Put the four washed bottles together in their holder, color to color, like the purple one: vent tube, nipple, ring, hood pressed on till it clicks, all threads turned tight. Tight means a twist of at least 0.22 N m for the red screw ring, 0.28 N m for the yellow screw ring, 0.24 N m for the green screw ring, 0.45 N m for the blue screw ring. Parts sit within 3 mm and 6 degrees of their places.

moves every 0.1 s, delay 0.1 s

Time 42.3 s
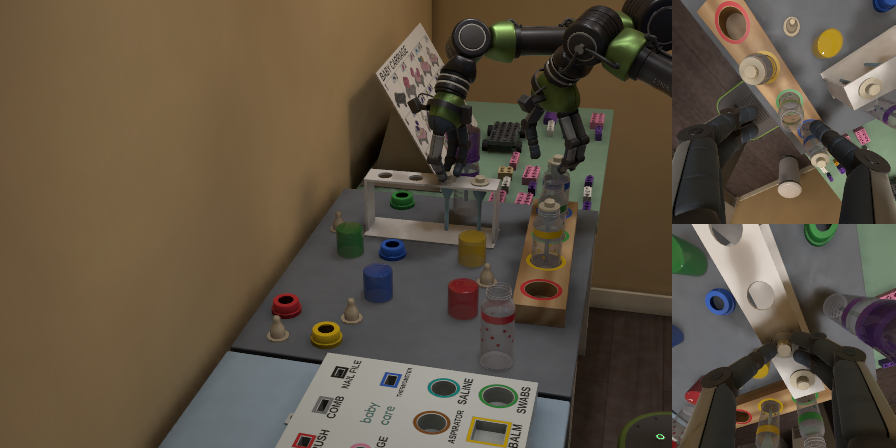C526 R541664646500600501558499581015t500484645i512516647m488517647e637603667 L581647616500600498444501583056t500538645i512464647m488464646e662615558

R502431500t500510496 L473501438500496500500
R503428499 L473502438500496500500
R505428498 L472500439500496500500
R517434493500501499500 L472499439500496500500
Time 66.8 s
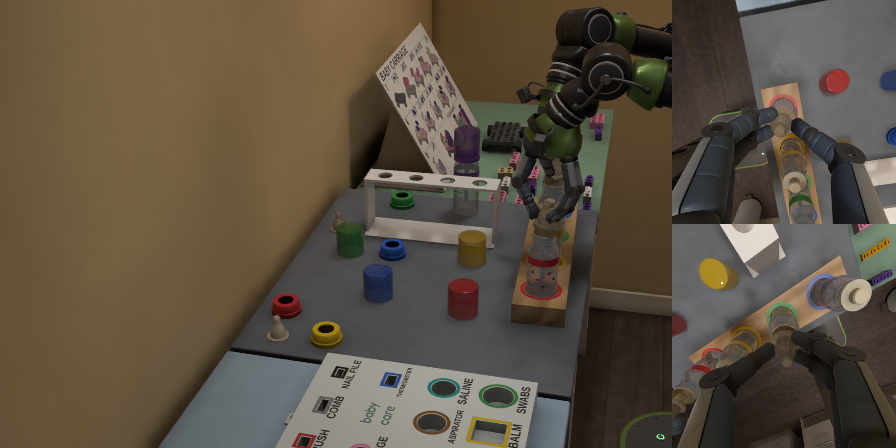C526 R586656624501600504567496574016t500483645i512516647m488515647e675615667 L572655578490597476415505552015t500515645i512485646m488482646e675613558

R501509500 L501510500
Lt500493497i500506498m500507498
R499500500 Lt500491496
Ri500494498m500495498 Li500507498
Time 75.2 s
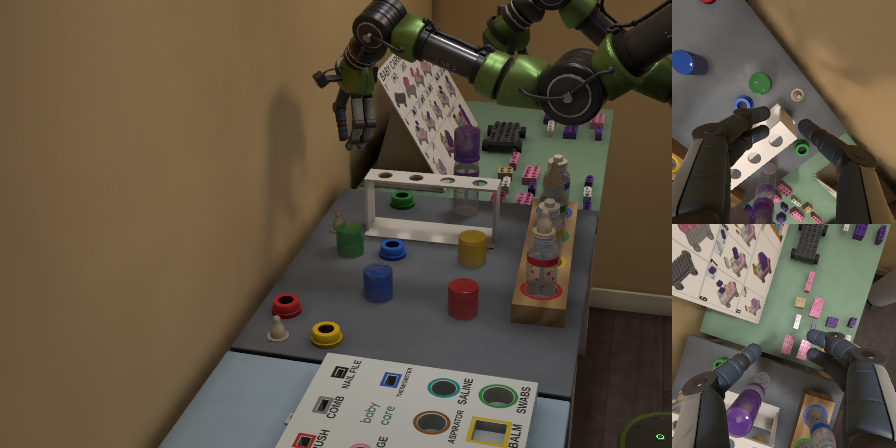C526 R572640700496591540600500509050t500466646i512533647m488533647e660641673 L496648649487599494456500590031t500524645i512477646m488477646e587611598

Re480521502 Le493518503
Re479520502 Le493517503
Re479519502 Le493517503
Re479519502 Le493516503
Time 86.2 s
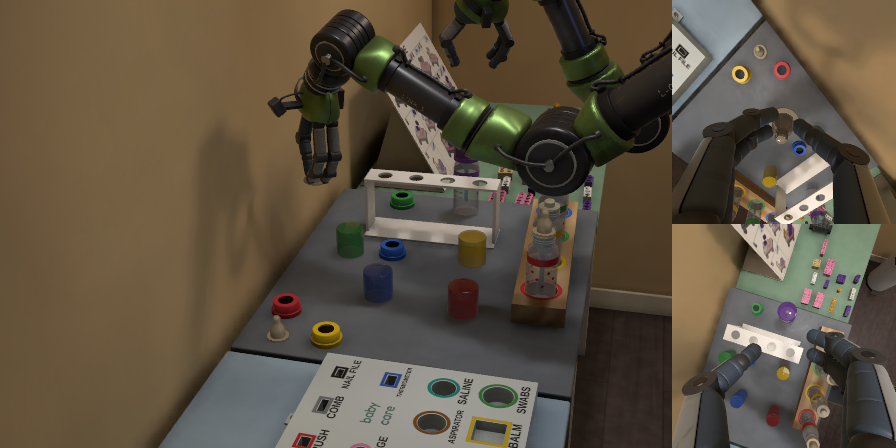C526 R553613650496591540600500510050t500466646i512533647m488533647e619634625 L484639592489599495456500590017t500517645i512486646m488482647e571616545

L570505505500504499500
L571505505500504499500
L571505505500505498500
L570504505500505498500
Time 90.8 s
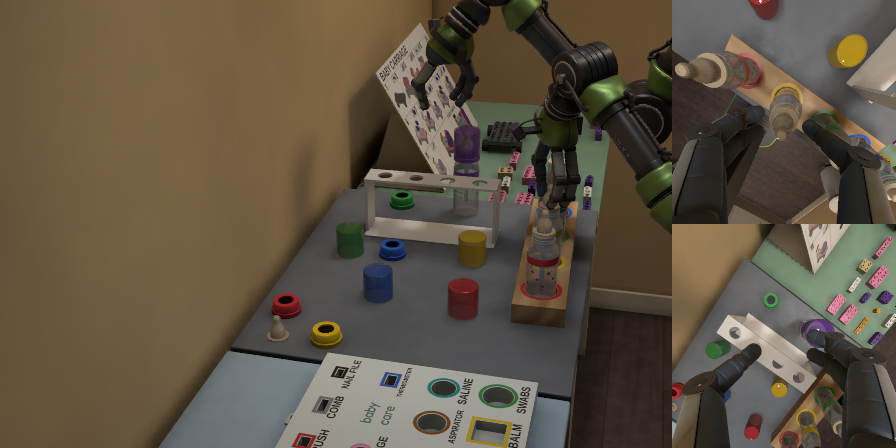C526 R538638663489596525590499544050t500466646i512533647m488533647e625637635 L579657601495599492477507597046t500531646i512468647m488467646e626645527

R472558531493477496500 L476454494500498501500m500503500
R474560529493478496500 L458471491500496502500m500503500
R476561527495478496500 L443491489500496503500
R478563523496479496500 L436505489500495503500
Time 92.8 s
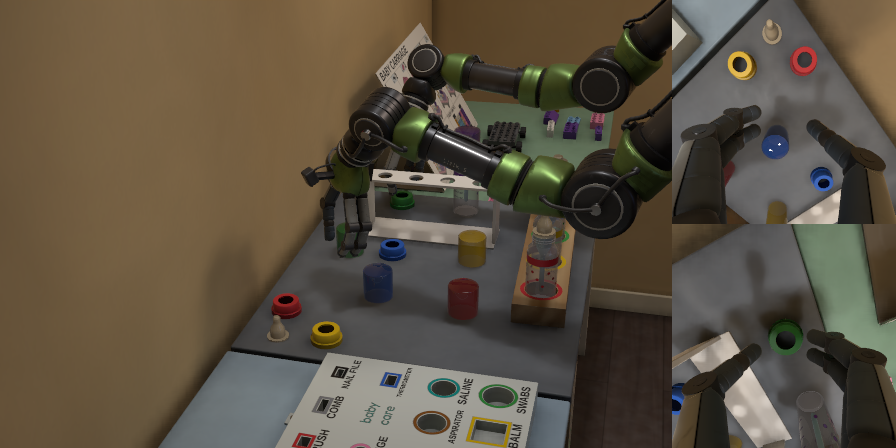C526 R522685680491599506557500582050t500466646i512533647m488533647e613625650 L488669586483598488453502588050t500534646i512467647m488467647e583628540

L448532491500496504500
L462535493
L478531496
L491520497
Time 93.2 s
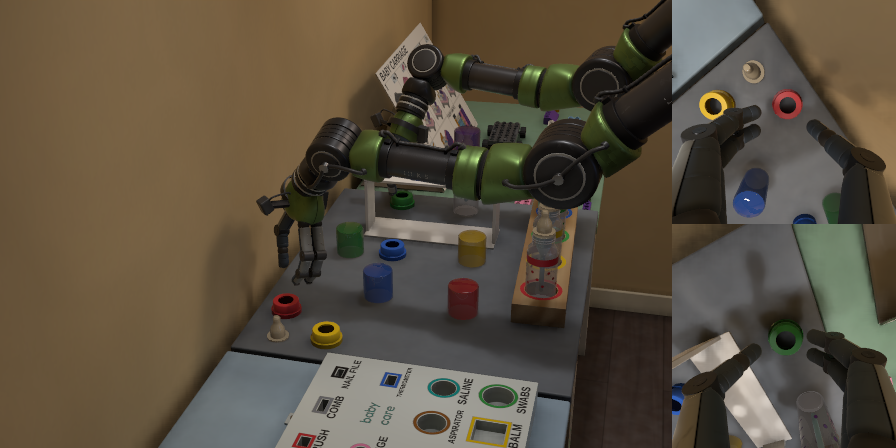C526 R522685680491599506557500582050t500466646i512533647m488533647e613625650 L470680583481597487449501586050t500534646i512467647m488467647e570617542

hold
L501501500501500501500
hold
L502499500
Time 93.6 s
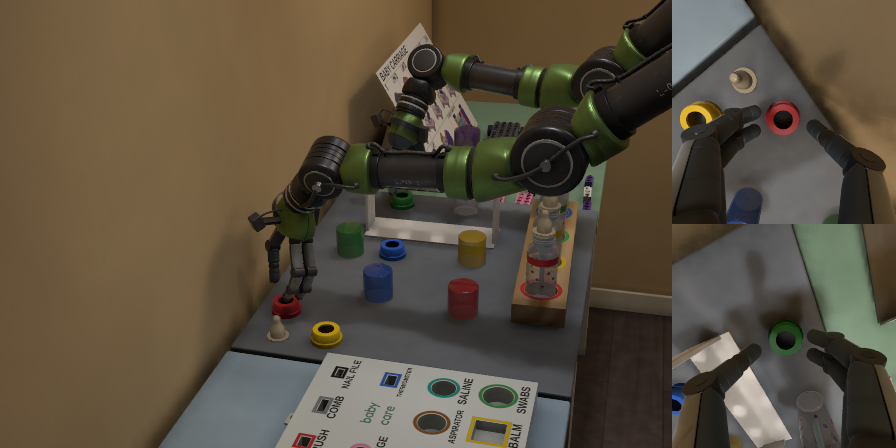C526 R522685680491599506557500582050t500466646i512533647m488533647e613625650 L467685582480597487448501586050t500534646i512467647m488467647e567614542

hold
hold
hold
hold
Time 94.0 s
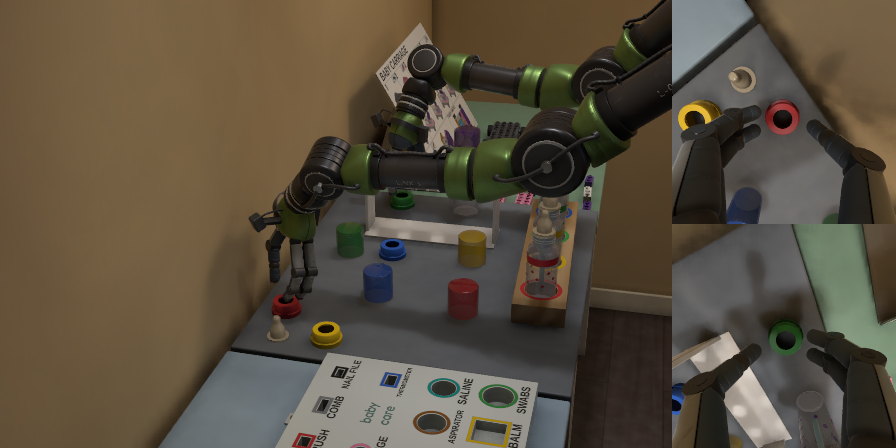C526 R522685680491599506557500582050t500466646i512533647m488533647e613625650 L467685583479597488448500586050t500534646i512467647m488467647e567614542

hold
R501499498
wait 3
R501505499 L502505498
R501512500 L502513499
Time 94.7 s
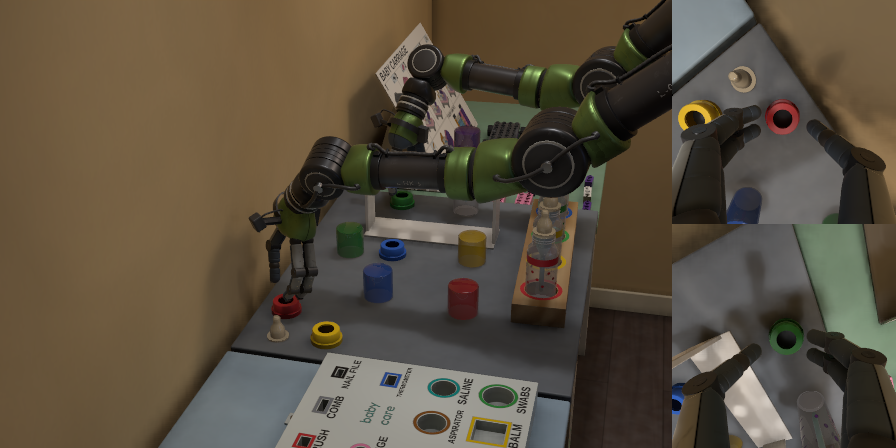C526 R522685680491599506557500582050t500466646i512533647m488533647e613625650 L467685583479597488448500586050t500534646i512467647m488467647e567614542

R501519500499500500500 L502519499
R501519500 L502519500
R501514500 L502513499
L502506499
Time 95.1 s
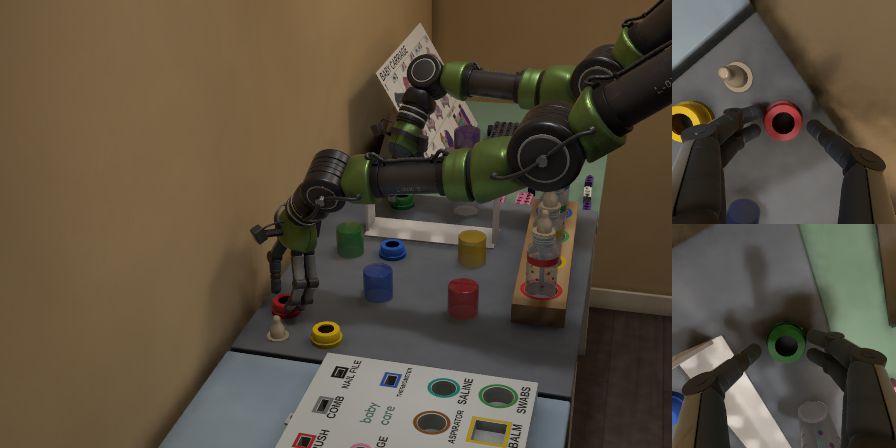C526 R522691680492600505557500582050t500466646i512533647m488533647e612625650 L467691583479597488448500586050t500534646i512467647m488467647e566612543

hold
hold
L502499499
hold
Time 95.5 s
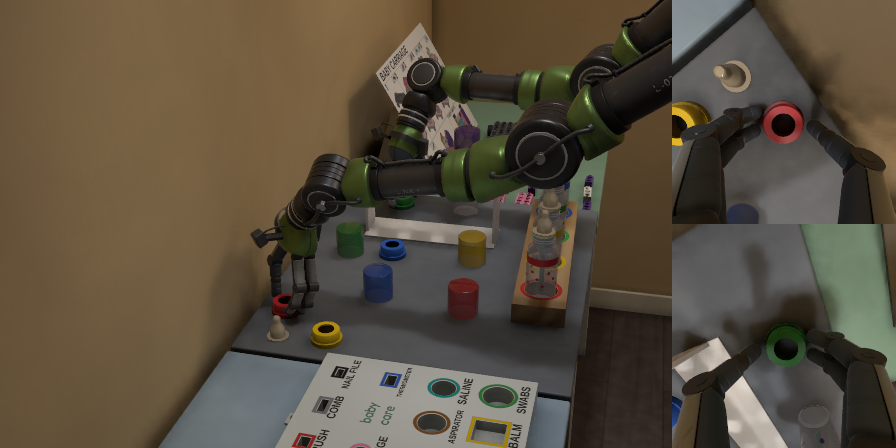C526 R522692680491599505557500582050t500466646i512533647m488533647e612624651 L467692582479597488448500586050t500534646i512467647m488467647e565611543

hold
hold
Rt500505500i500494500m500495500 Lt500495500i500505500m500505500
R501499500 L501498500
Rt500505500i500494500m500494500 Lt500494500i500505500m500505500
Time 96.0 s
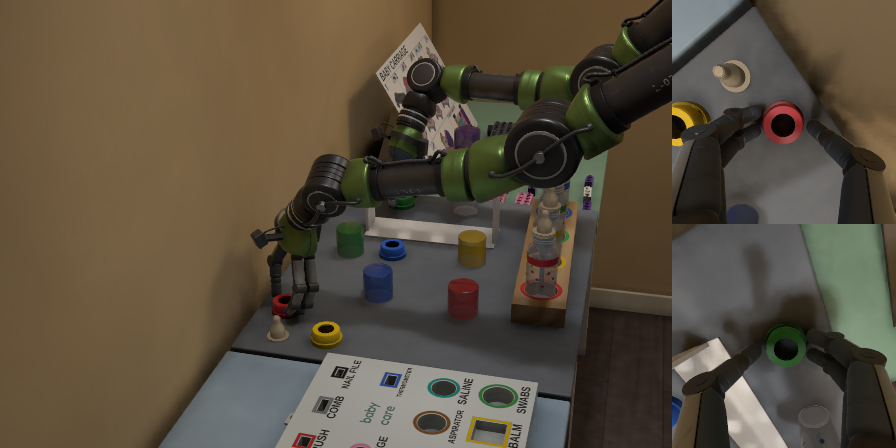C526 R522692680492599505557500582048t500467646i512532647m488532647e612624651 L467692583479597488448500586049t500533646i512468647m488468647e565611543

Rt500505500i500494500m500494500 Lt500494500i500505500m500505500
Rt500505500i500494500m500494500 L502498499t500494500i500505500m500505500
Rt500501499i500498499m500499499 Lt500499500i500501500m500501500
Rt500506498i500496498m500496498 Lt500495498i500504499m500503499
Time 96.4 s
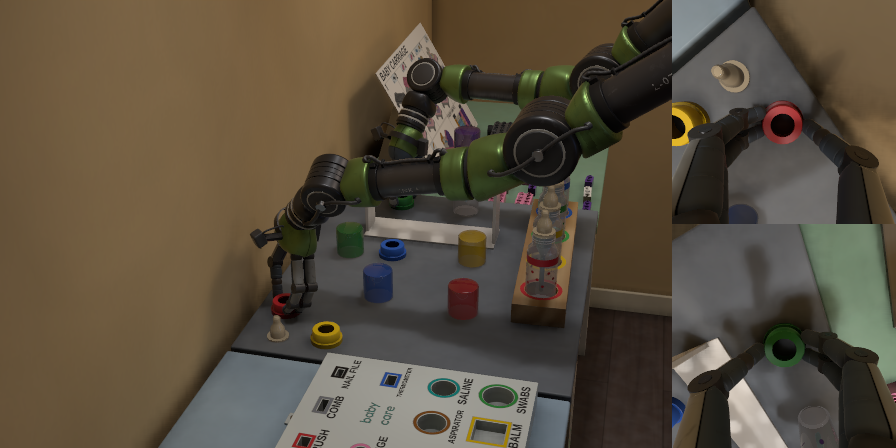C526 R522692681491599505557500582038t500471646i512526647m488526647e612624651 L467692583479597488448500586038t500528646i512473647m488472647e565610544

R502497499t500510497i500493498m500494498 L503497499t500491497i500507498m500506498
R502484499t500512497i500491498m500492498 L510488499t500488496i500509497m500509497
R502468498 L521479498m500509498
R504451496m500491498 L537471496t500489497i500509498m500509498
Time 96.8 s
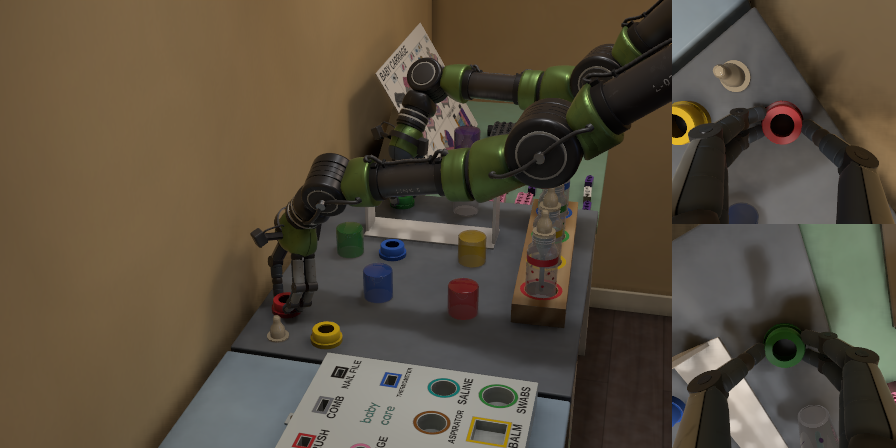C526 R522692681492600505557500582036t500472645i512526647m488526646e612625651 L468691583479597488448500586036t500526645i512473647m488473646e566612543

R506439493 L550467494
R510434488 L559466493
R514432484 L563466494499501500500
R519435478 L565467494
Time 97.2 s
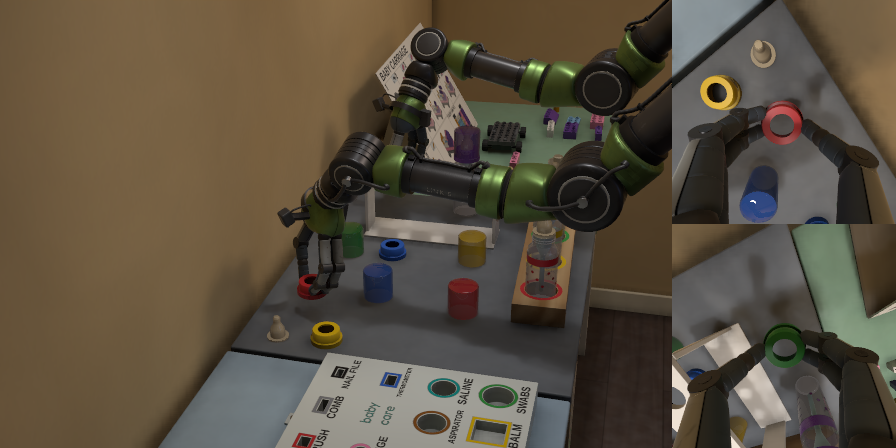C526 R523674679491599506557501582036t500473645i512526647m488526646e614626649 L481682582479597488449499586036t500526645i512473647m488473646e582628538

R524438473500501500500 L565467494
R530445466 L565468494500501499500
R535451460 L565468495
R541461455 L566468495500501499500
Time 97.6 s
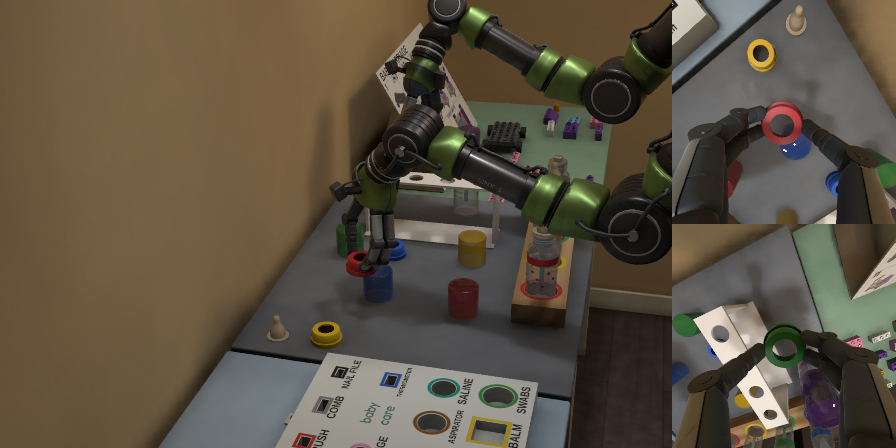C526 R530654671491599506557501582036t500473645i512526647m488526646e617630646 L502671580478597488450500586036t500526645i512473647m488473646e598638534

R545472452 L566469495
R549484450500501499500 L566469495
R552493450 L566470495500501499500
R554498451 L566470495
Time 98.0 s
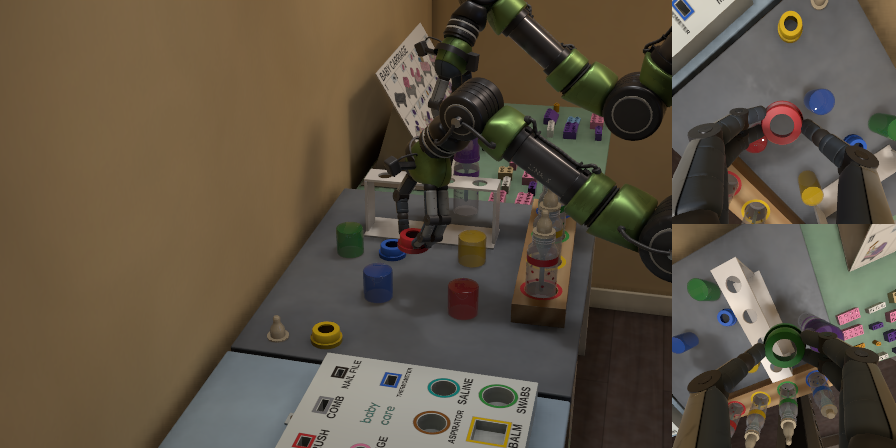C526 R544643657491599506558500582036t500473645i512526647m488526646e625636639 L523661579478597488450500587036t500526645i512473647m488473646e611643529

R555501452499501499500 L567470496
R556500453 L567470496499501499500
R557498453 L567471496
R557494454 L566471496
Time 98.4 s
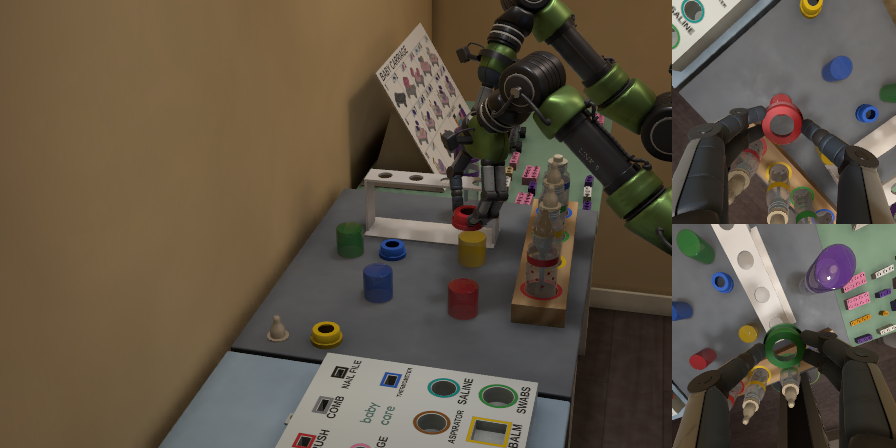C526 R562643641491599506559500581036t500473645i512526647m488526646e640642630 L545651578478597489451499587036t500526645i512473647m488473646e622645525

R557493456500501500500 L565472496500501500500
R549498463 L556482496
R538507471 L544495497
R523511482 L527505498
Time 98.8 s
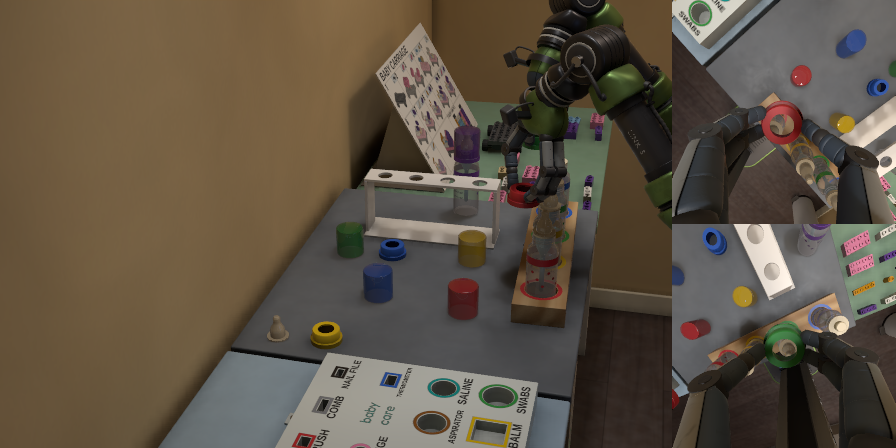C526 R580641627491599507560500580036t500473645i512526647m488526646e656646624 L566642577478597489452499588036t500526645i512473647m488473646e629646520

R511511491 L514508500
R503507497 L504506500
R501504500 L501504500
R501502500 L501502500
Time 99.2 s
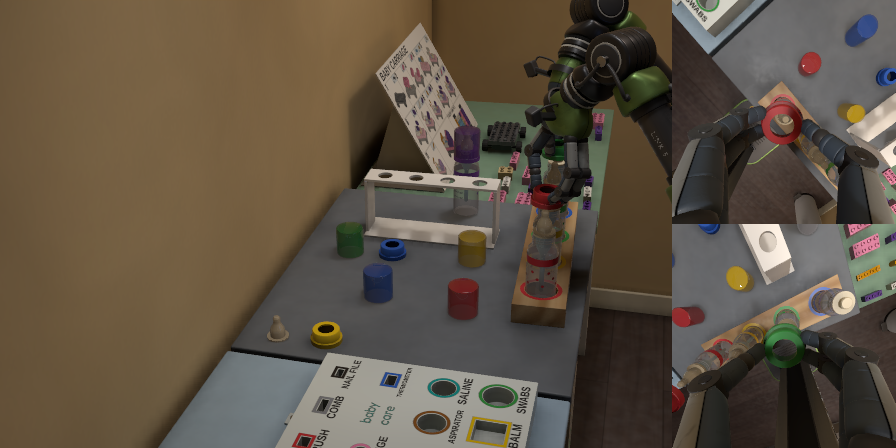C526 R586644623491599506560500580036t500473645i512526647m488526646e664646622 L572644577478597488452500588036t500526645i512473647m488473646e633646516

hold
hold
hold
hold
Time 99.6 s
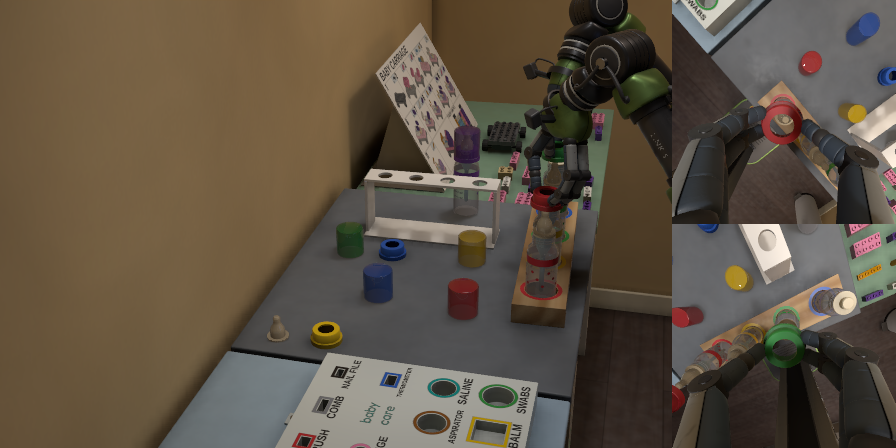C526 R586645623491599506560500580036t500473645i512526647m488526646e665646622 L573644577478597488452500588036t500526645i512473647m488473646e633646516

hold
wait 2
R501500500 L500500500
hold
hold
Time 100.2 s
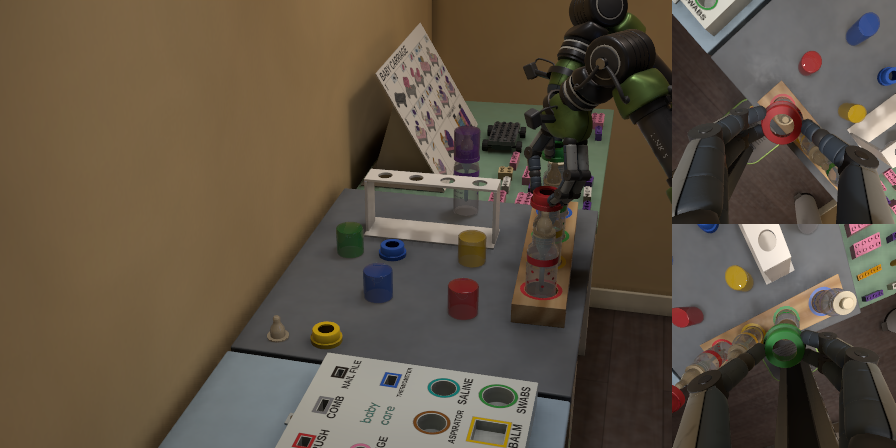C526 R586645623491599506560500580036t500473645i512526647m488526646e665646622 L572644577478597488452500588036t500526645i512473647m488473646e633646516

hold
hold
R501514501 L501514502499500500500
R501527503501500500500 L501528504
R502531503 L501532503498500500500
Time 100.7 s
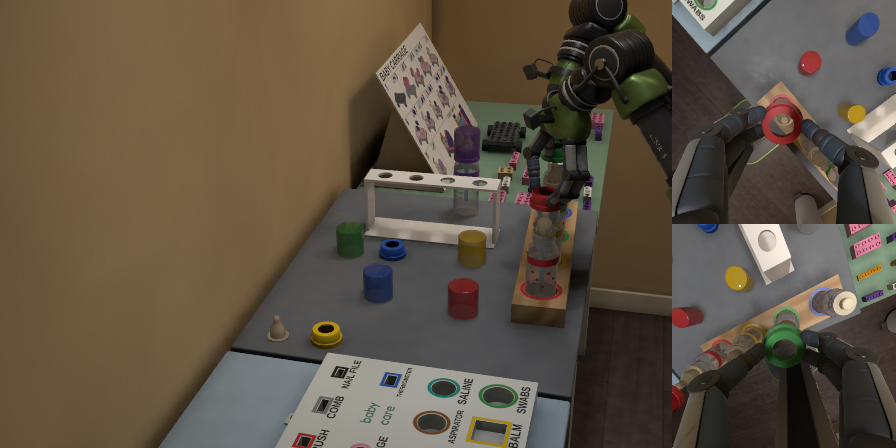C526 R586646623491599506560500580036t500473645i512526647m488526646e665646621 L572645577478597488452500588036t500526645i512473647m488473646e633646516

R502524502 L501525502
R501513500 L501514500
hold
R500502500
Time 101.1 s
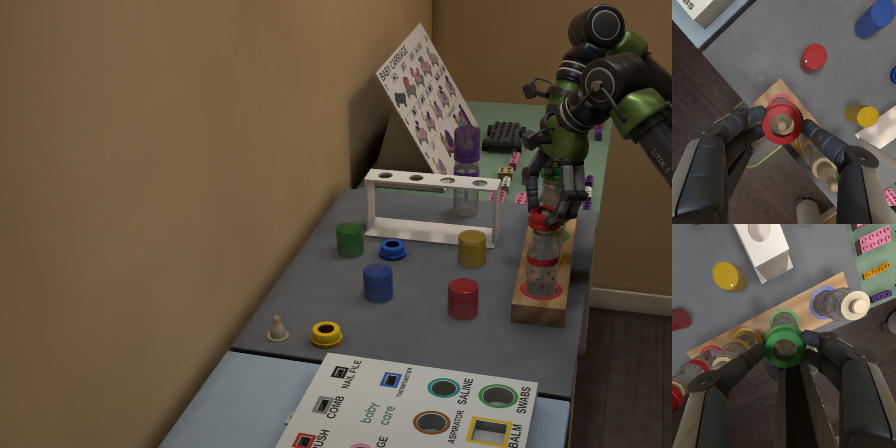C526 R586654624492599507560499580036t500473645i512526647m488526646e672646620 L572654578479597487452502588036t500526645i512473647m488473646e636646512

hold
hold
Lt500490498i500510498m500510498
hold
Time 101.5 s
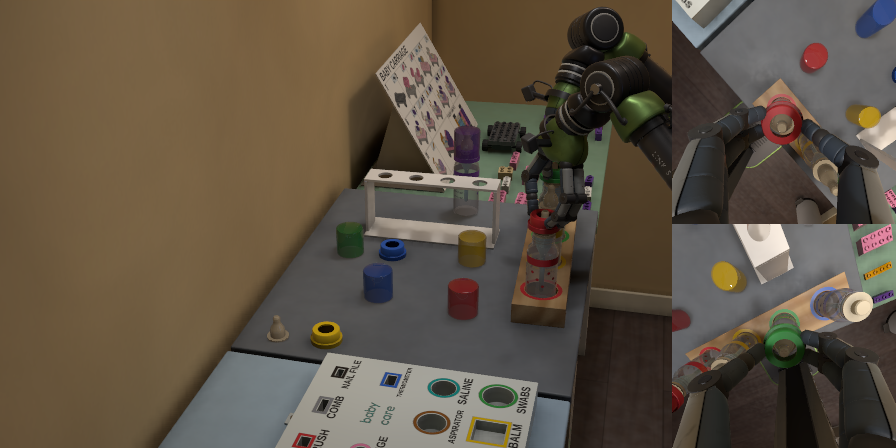C526 R586655624491599507560500580036t500473645i512526647m488526646e672646620 L572655578479597487452502588036t500526645i512473647m488473646e636646511

hold
R501501499 L501502500
R501504499 L502504500
R501508499 L502508500
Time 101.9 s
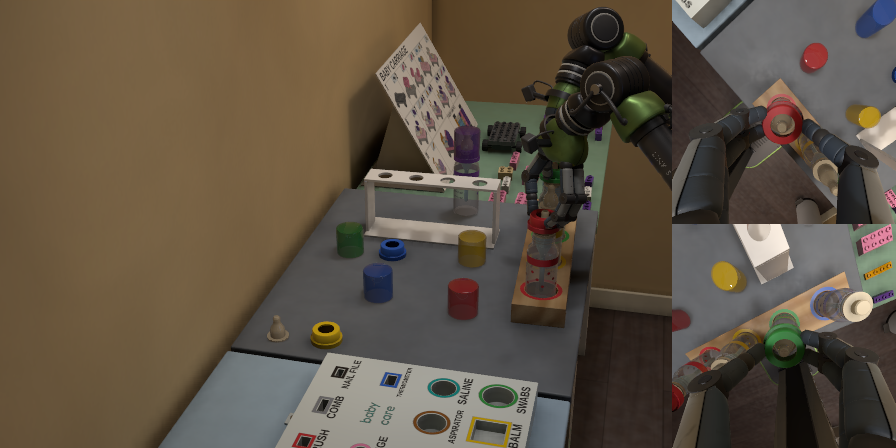C526 R586655624491599507560500580036t500473645i512526647m488526646e672646620 L572655578479597487452502588036t500527645i512474647m488473647e636646511

R502510499 L502510500501500500500
R502511499 L501511499
R502511500 L501511499
R501508500 L501511499
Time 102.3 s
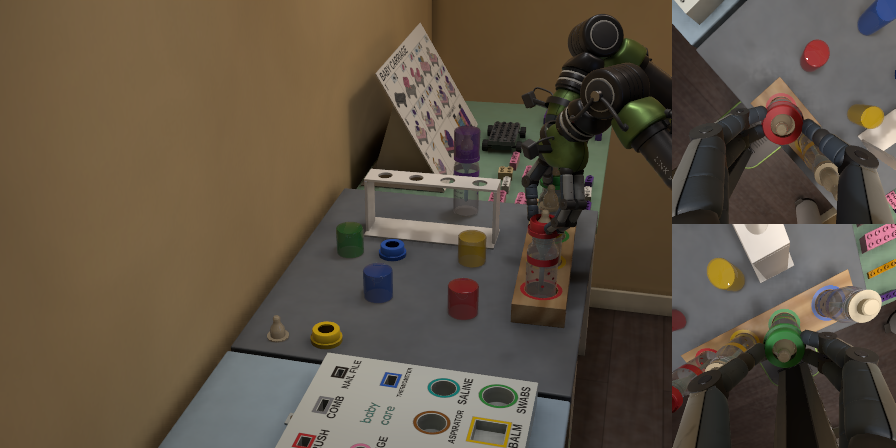C526 R586659624491599507560500580036t500473645i512526647m488526646e674646620 L572657578478597487452501588036t500527646i512474647m488473646e637646510

R500505500
Lt500488496i500508498m500508499
hold
hold
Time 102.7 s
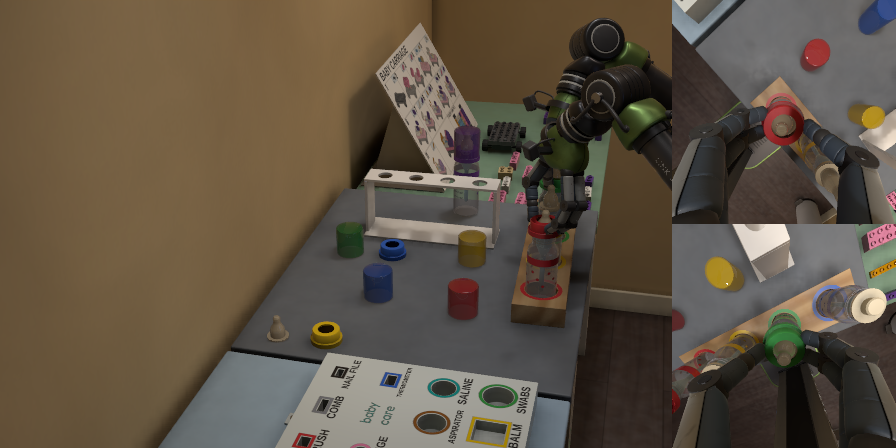C526 R586660624491599507560500580036t500473645i512526647m488526646e676645619 L573658578478597487452501588036t500527645i512475646m488473645e638646510

hold
L501503498501500500500
L501499497502501501500
L501498497
L501499497
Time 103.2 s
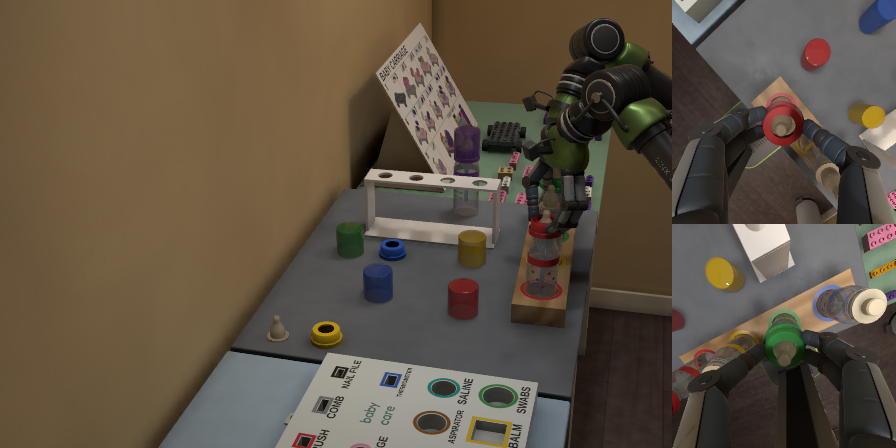C526 R586660624491599507560500580036t500473645i512526647m488526646e676646619 L573658578478597488453501588036t500527645i512474646m488473646e638646509

R501502500
hold
hold
L500502500
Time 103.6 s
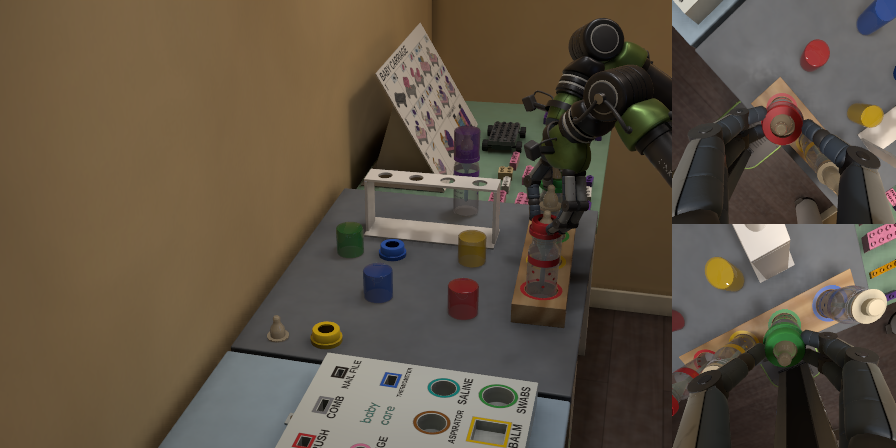C526 R586660624491599507560500580036t500473645i512526647m488526646e676646619 L573657578478597489453499588036t500527645i512474646m488473646e639646508

L500504500
L500508500
L501511500
L501511499
hold
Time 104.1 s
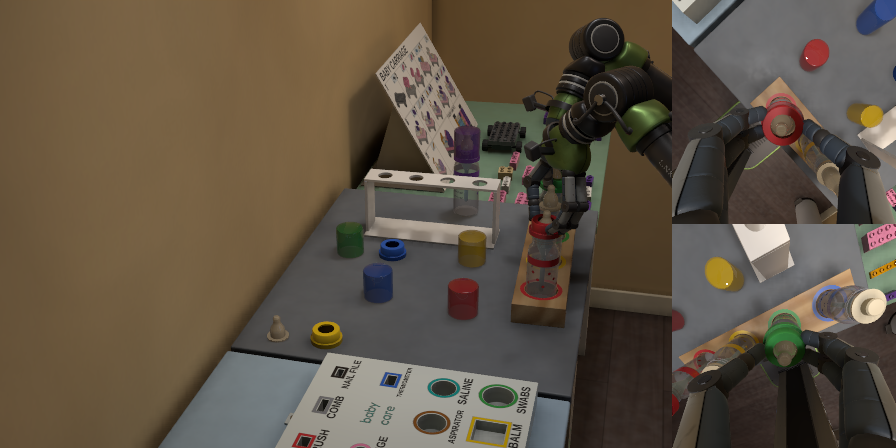C526 R586660624491599507560500580036t500473645i512526647m488526646e676645619 L573658578477597489453499588036t500527645i512474646m488473645e639646508

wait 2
L500509499
L500509499500500500500
hold
L500502499
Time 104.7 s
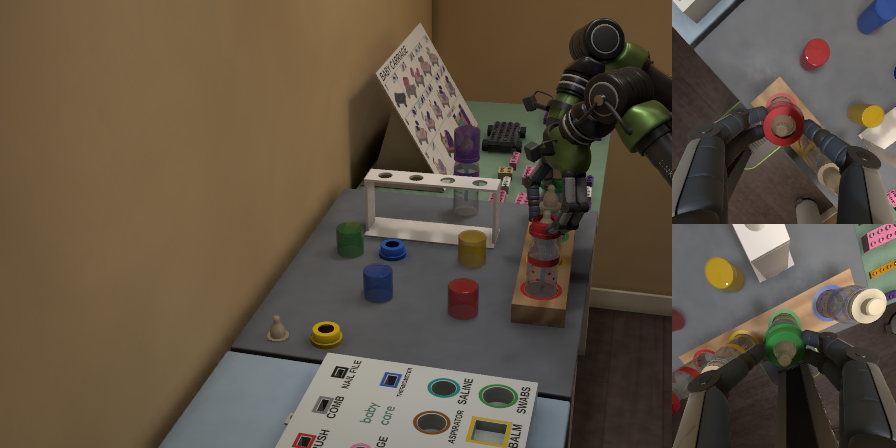C526 R586660624491599507560500580036t500473645i512526647m488526646e676646619 L573658578477597489453499588036t500527645i512475646m488473645e639646508

L500494499
L499490499
L499489499501500501500
hold
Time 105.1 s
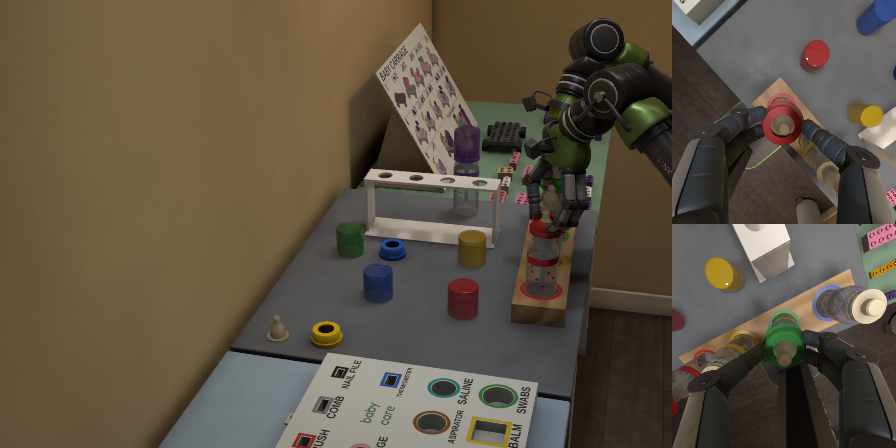C526 R586660624491599507560500580036t500473645i512526647m488526646e676646619 L573656578478597488453500588036t500526645i512473646m488473646e638646509

L501497500
hold
hold
hold
hold
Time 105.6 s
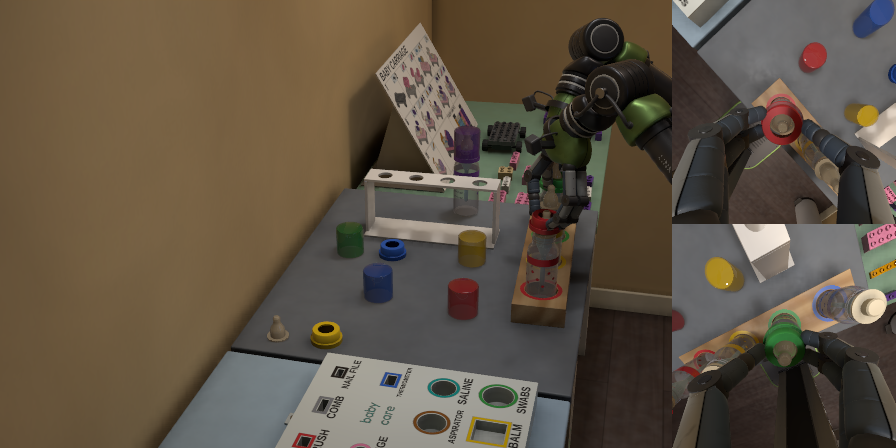C526 R586660624491599507560500580036t500473645i512526647m488526647e676646619 L573655578477597489453499588036t500526645i512473646m488473646e638646509

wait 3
Rt500509498i500490497 L501502500499499499500
L501505500498499498500t500490498i500510498m500510498
L501508500
L500511499
L500512499
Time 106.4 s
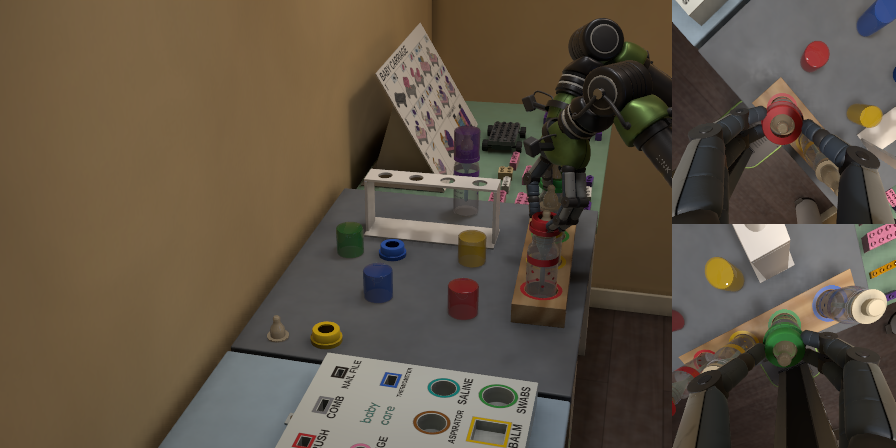C526 R586660624491599507560500580036t500473645i512526646m488526646e676646619 L573656578478597487452501588036t500527645i512474647m488473647e638646510

L500512499
L501509500
hold
hold
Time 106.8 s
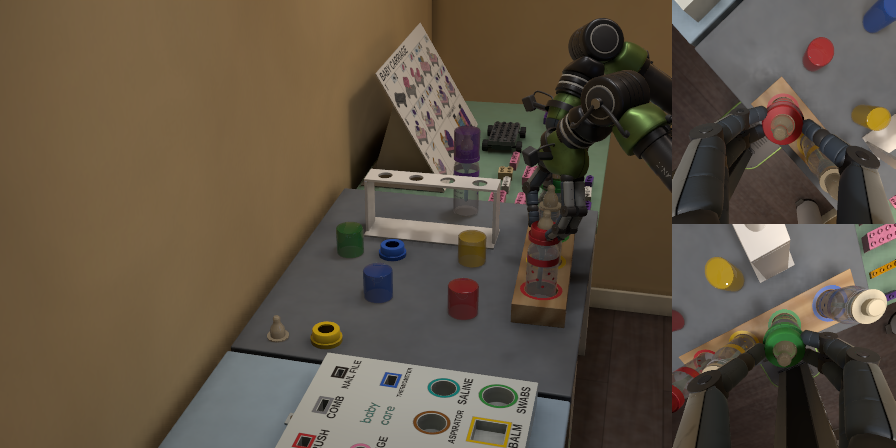C526 R586660624491599507560500580036t500473645i512526646m488526646e676646619 L573660577479597487452501588036t500527645i512474647m488473646e639646508

hold
R499504500496522495500 L501503499500523500500
R498506501493543491500 L501504499499546500500
R498506501492561492500 L501504498500565500500
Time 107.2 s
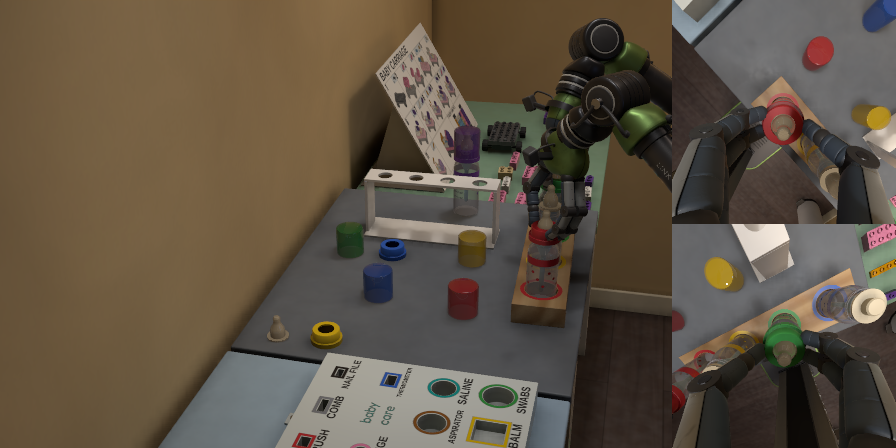C526 R586660624492599507563500578036t500473645i512526646m488526646e676646619 L573660578478597488456502590036t500527645i512474647m488474646e639646508

R499504501494563495500 L501504498500571500500
R499500500497547499500 L500504498501573500500
R500496500499524500500 L499503499501571500500
R500495500500492500500 L499498499501552499500
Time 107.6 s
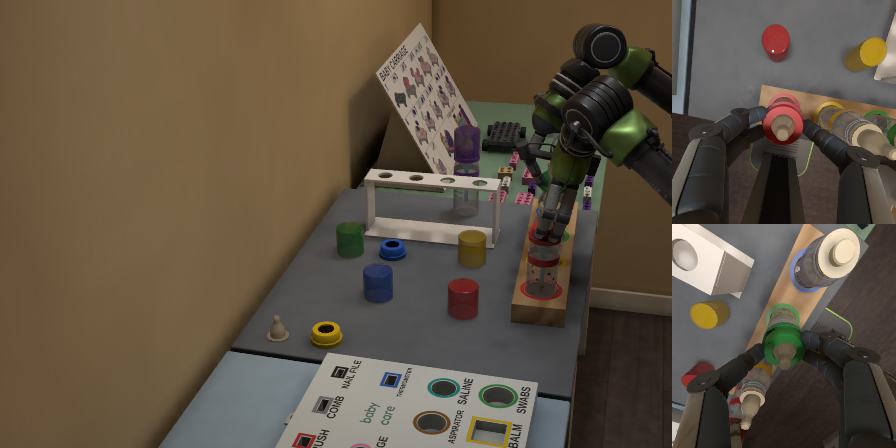C526 R586660624502600501597498525036t500473645i512526646m488526646e677645620 L573660577475597504528503596036t500527645i512474647m488474646e641646509

R500496500500468499500 L500494500501527499500
R500498500500451500500i500492498 L501493500501494499500
R501498499500445500500 L501494501500468500500
R502499499500443501500 L502496501500452500500
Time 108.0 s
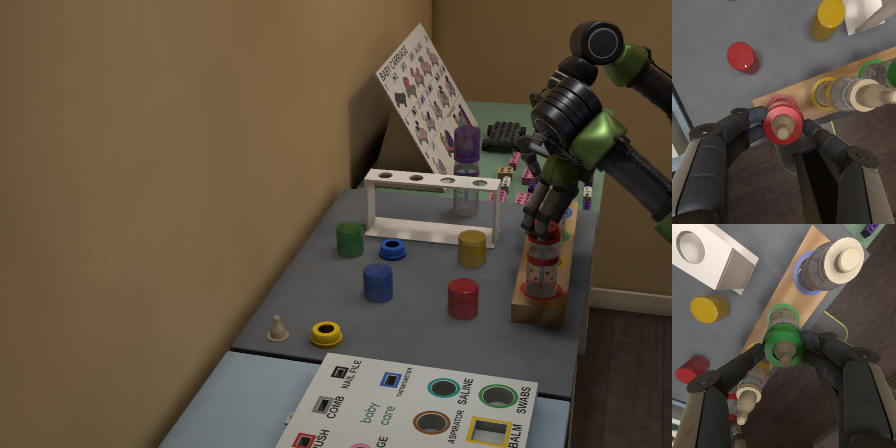C526 R585659624502600501589497545036t500472645i512526646m488526646e674646620 L573659577480597515564502577036t500527645i512474647m488473647e636646514

R502499499500445501500 L502498501500445500500
R501504500500460501500 L501499502501443501500
R500509500500481500500 L500500502501443501500
R500509500500510500500 L500499502501443501500
